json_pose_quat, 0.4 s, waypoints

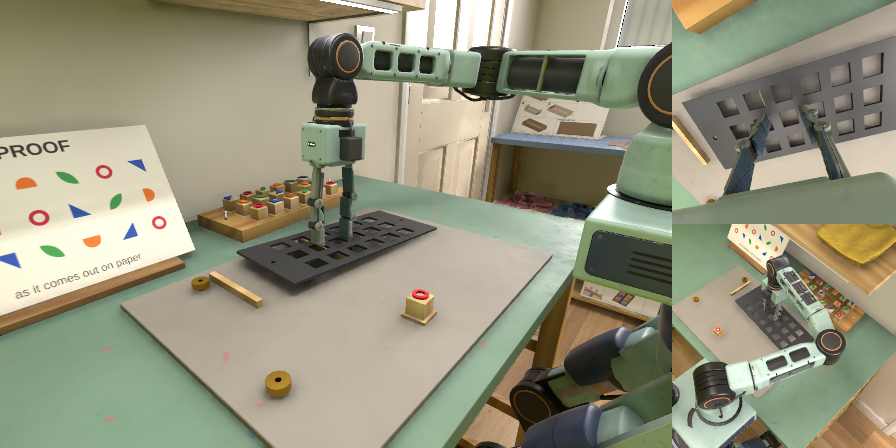R 464 204 47, -1 5 -100, -8 -100 -5, 53. Base. Camera 27 672 301, 63 -69 -36, -74 -67 0
{"arm": {"position": [0.464, 0.204, 0.047], "rotation": [0.024, -0.999, 0.039, 0.007], "gripper": 0.053}, "base": [0.000, 0.000, 0.000]}

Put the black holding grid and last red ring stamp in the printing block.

{"arm": {"position": [0.462, 0.201, 0.051], "rotation": [0.000, -0.999, 0.039, 0.003], "gripper": 0.052}}
